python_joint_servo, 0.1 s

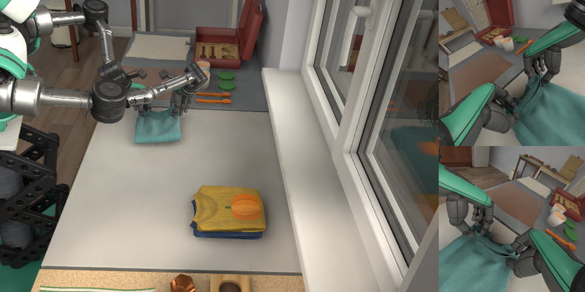R joints 90 7 -79 43 108 -78 -51, 583 33 35, -24 -8 -97, 4 100 -9, 2, tips 17 42 122, 21 59 125, 4 58 125, -12 56 122, -28 58 109. L joints 101 29 -103 117 53 -98 153, 479 54 34, 19 -23 -96, -55 -83 9, 6, tips 15 -39 123, 21 -60 125, 4 -60 125, -13 -58 122, -27 -60 109. Torso joints 176. Base. Camera 364 -1305 870, 23 78 -58, 97 -24 6
right.servo_j([1.568, 0.114, -1.374, 0.756, 1.879, -1.359, -0.890])
right.gripper.move(0.002)
right.move_thumb(0.017, 0.042, 0.122)
right.move_index(0.021, 0.059, 0.125)
right.move_middle(0.004, 0.058, 0.125)
right.move_ring(-0.012, 0.056, 0.122)
right.move_little(-0.028, 0.058, 0.109)
left.servo_j([1.759, 0.510, -1.795, 2.050, 0.930, -1.717, 2.664])
left.gripper.move(0.006)
left.move_thumb(0.015, -0.039, 0.123)
left.move_index(0.021, -0.060, 0.125)
left.move_middle(0.004, -0.060, 0.125)
left.move_ring(-0.013, -0.058, 0.122)
left.move_little(-0.027, -0.060, 0.109)
torso.move(0.176)
base.move(0.000, 0.000, 0.000)

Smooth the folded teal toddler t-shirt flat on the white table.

right.servo_j([1.556, 0.095, -1.361, 0.728, 1.884, -1.343, -0.914])
right.gripper.move(0.023)
right.move_thumb(0.015, 0.027, 0.124)
right.move_index(0.021, 0.066, 0.125)
right.move_middle(0.004, 0.066, 0.125)
right.move_ring(-0.012, 0.065, 0.122)
right.move_little(-0.028, 0.067, 0.109)
left.servo_j([1.761, 0.514, -1.809, 2.052, 0.918, -1.730, 2.658])
left.gripper.move(0.022)
left.move_thumb(0.014, -0.028, 0.124)
left.move_index(0.021, -0.066, 0.125)
left.move_middle(0.004, -0.065, 0.125)
left.move_ring(-0.013, -0.066, 0.122)
left.move_little(-0.027, -0.068, 0.109)
base.move(0.000, 0.000, 0.001)
